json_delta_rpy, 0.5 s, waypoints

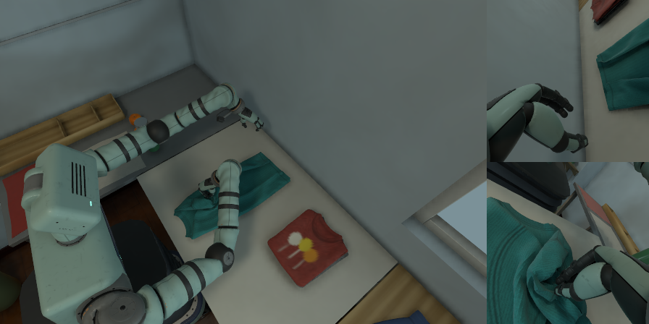R 462 78 34, 0 0 -100, -79 62 0, 0, tips 13 32 105, 19 42 105, 4 40 107. L 750 201 150, 15 13 -98, -65 76 0, 40, tips 13 -13 105, 18 -66 105, 4 -65 105. Base. Camera 347 -417 980, 28 49 -83, 84 -54 -3

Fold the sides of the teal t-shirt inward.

{"right": {"position": {"x": -1.3, "y": 1.3, "z": 11.3}, "rotation": {"roll": -0.1, "pitch": 0.1, "yaw": -3.5}, "grip": 0.01, "thumb": {"thumb_x": 2.5, "thumb_y": 20.6, "thumb_z": -8.7}, "index": {"index_x": -3.0, "index_y": -13.3, "index_z": -5.8}, "middle": {"middle_x": 0.4, "middle_y": -8.8, "middle_z": -4.8}}, "left": {"position": {"x": 0.0, "y": -0.1, "z": 0.0}, "thumb": {"thumb_x": 0.0, "thumb_y": -0.1, "thumb_z": 0.0}, "index": {"index_x": 0.0, "index_y": -0.1, "index_z": 0.0}, "middle": {"middle_x": -0.5, "middle_y": -0.6, "middle_z": 0.3}}}
